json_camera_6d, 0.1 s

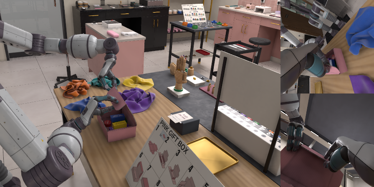R -136 54 1302, 89 -8 44, 12 -91 -40, 11, tips 21 43 153, 29 73 156, 5 77 158. L -149 -21 1468, 48 87 9, 66 -42 62, 0, tips 19 -50 152, 27 -65 153, 6 -73 155. Base. Camera 794, 3 -90 -44
{"right": {"position": [-0.136, 0.054, 1.302], "rotation": [-0.435, -0.407, 0.803, 0.118, -0.910, -0.397], "gripper": 0.011, "thumb": [0.021, 0.043, 0.153], "index": [0.029, 0.073, 0.156], "middle": [0.005, 0.077, 0.158]}, "left": {"position": [-0.149, -0.021, 1.468], "rotation": [-0.579, 0.235, 0.780, 0.661, -0.425, 0.619], "gripper": 0.000, "thumb": [0.019, -0.050, 0.152], "index": [0.027, -0.065, 0.153], "middle": [0.006, -0.073, 0.155]}, "base": [0.000, 0.000, 0.000]}

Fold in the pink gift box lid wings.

{"right": {"position": [-0.141, 0.072, 1.307], "rotation": [-0.435, -0.406, 0.804, 0.163, -0.914, -0.373], "gripper": 0.016, "thumb": [0.021, 0.037, 0.153], "index": [0.029, 0.079, 0.154], "middle": [0.006, 0.077, 0.154]}, "left": {"position": [-0.149, -0.023, 1.469], "rotation": [-0.585, 0.237, 0.775, 0.656, -0.424, 0.625], "gripper": 0.000, "thumb": [0.026, -0.081, 0.138], "index": [0.029, -0.045, 0.143], "middle": [0.007, -0.057, 0.148]}, "base": [0.000, 0.000, 0.000]}
